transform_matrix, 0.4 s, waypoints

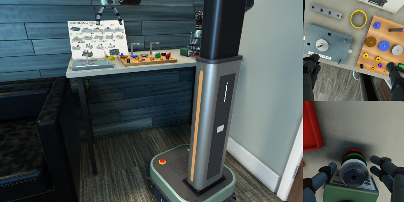R 380 -366 901, 0 0 -100, -1 100 0, 65, tips 0 -42 146, 12 41 147, -12 41 147. L 563 239 1105, 0 0 -100, 0 -100 0, 126, tips 0 75 145, 12 -74 147, -12 -74 147. Base. Camera -677 709 1124, 78 -49 -39, -53 -85 -1
right matrix: -1.000 -0.009 0.001 0.380 -0.009 1.000 0.002 -0.366 -0.001 0.001 -1.000 0.901; gripper: 0.065; thumb: 0.000 -0.042 0.146; index: 0.012 0.041 0.147; middle: -0.012 0.041 0.147
left matrix: 1.000 0.000 0.000 0.563 0.000 -1.000 0.002 0.239 0.000 -0.002 -1.000 1.105; gripper: 0.126; thumb: 0.000 0.075 0.145; index: 0.012 -0.074 0.147; middle: -0.012 -0.074 0.147
base: 0.000 0.000 0.000

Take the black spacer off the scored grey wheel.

right matrix: -1.000 -0.009 0.000 0.406 -0.009 1.000 0.003 -0.371 0.000 0.003 -1.000 0.968; gripper: 0.039; thumb: 0.000 -0.027 0.146; index: 0.012 0.027 0.147; middle: -0.012 0.027 0.147
left matrix: 1.000 0.000 0.002 0.562 0.000 -1.000 0.001 0.239 0.002 -0.001 -1.000 1.105
